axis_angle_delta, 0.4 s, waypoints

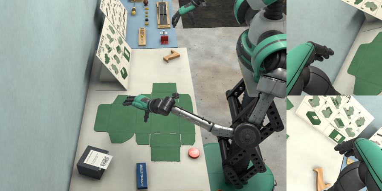R 316 -453 1108, 0 0 -100, 100 0 0, 96, tips 15 -12 123, 21 106 124, 4 106 125, -13 107 122, -28 104 102. L 562 154 1024, 37 -15 -92, -68 63 -38, 96, tips 15 12 123, 21 -106 124, 4 -106 125, -13 -107 122, -28 -104 102. Base. Camera 458 1161 2085, 5 -72 -69, -100 -4 -4

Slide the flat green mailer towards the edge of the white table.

right position: 0.0 0.0 0.0
left position: 0.3 0.7 -12.0; rotation: -0.04 -0.48 -0.87 2.3; middle: 0.0 0.0 0.0
base: 0.0 0.0 0.0
